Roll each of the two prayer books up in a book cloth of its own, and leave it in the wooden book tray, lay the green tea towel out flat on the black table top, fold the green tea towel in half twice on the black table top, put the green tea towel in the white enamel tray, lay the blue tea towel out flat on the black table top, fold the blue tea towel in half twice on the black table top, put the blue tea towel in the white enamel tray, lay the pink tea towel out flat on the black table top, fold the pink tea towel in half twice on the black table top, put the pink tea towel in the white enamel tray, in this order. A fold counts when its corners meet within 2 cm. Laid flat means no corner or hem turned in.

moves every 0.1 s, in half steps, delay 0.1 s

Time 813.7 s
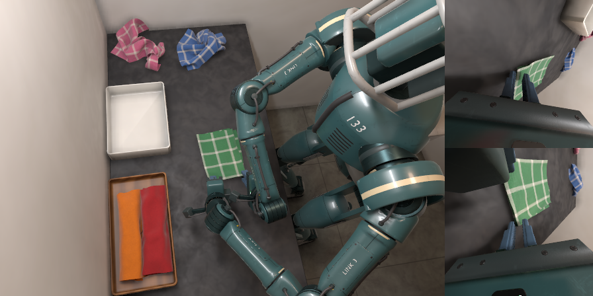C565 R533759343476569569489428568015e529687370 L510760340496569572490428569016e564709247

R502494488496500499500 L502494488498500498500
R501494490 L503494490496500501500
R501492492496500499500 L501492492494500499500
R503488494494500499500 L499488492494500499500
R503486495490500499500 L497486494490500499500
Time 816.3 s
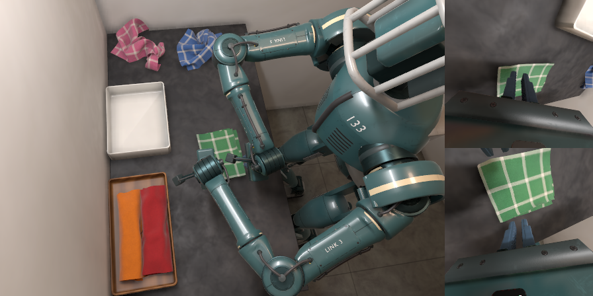C565 R534750355486593535486463592009e515678404 L504751350502593538485463592009e542695266

R498498531487500496500 L490496530486500498500
R498498529487500496500 L492498527488500498500
R496500527489500495500 L493500525490500499500
R498502527491502495503 L493502525490500499503
R498504529492502497503 L492504527490500499503
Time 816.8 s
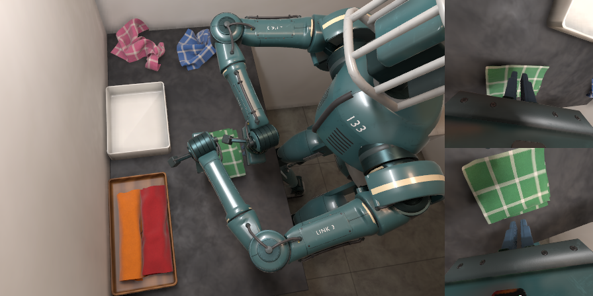C565 R533749363491597523485476596012e514677419 L501751358503597525485476596009e536692278

R498506529490500497495 L492506529490500499503
R498508529489500495500 L494508527490500499495
R498510527491500495500 L494508527490500499500
R498510529492500497500 L494510527490500501500
R496510529490500497500 L494510527490500501500
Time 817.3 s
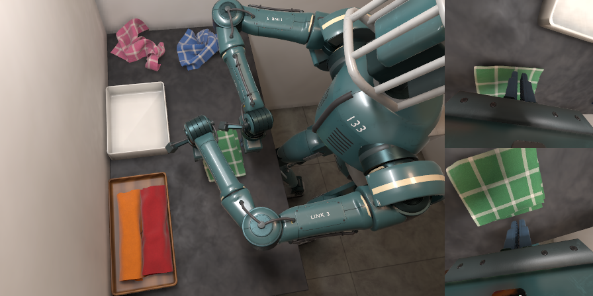C565 R532751371493599514485485598004e516679433 L499753365504599516485485598004e533691291

R498512527490502497500 L494510527490500499500
R498512527492502497495 L493512525490500499495
R498512527494500497500 L493512523492500501500
R497512525494500497500 L495512523492500501500
R499512520494500497500 L495512523492500501500
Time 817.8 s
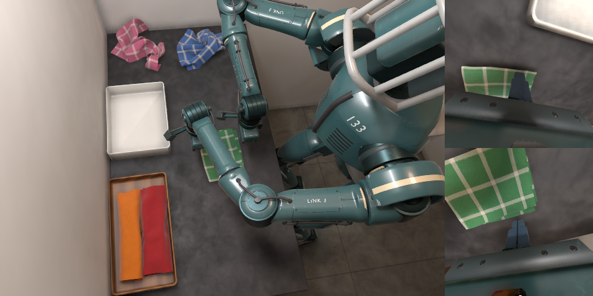C565 R531754378496600507485493599000e521680446 L497756372504600508485493599000e533691304

R498510518492500497500 L495512521494500501500
R498508518494500499500 L496510517494500501500
R498508516496500499500 L498508514494500499500
R498506512496500499500 L498506512
R499506508 L497504508498500500500
